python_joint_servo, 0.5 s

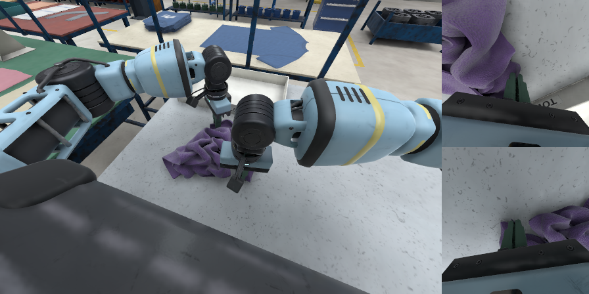R joints 126 8 -97 107 92 -83 86, 395 34 26, 1 0 -100, -21 98 0, 2. L joints 116 33 -85 89 85 -92 10, 568 172 22, 0 0 -100, 72 70 0, 3. Torso joints 340. Base. Head 20 54. Camera 205 25 411, 55 20 -81, 34 -94 0
right.servo_j([2.196, 0.148, -1.694, 1.874, 1.598, -1.446, 1.505])
right.gripper.move(0.002)
left.servo_j([2.019, 0.574, -1.484, 1.549, 1.485, -1.602, 0.168])
left.gripper.move(0.003)
torso.move(0.340)
base.move(0.000, 0.000, 0.000)
head.move(0.349, 0.943)

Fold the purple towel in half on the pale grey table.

right.servo_j([2.281, 0.209, -1.621, 1.917, 1.698, -1.511, 1.324])
right.gripper.move(0.000)
left.servo_j([2.102, 0.574, -1.456, 1.528, 1.543, -1.674, 0.097])
left.gripper.move(0.000)
torso.move(0.342)
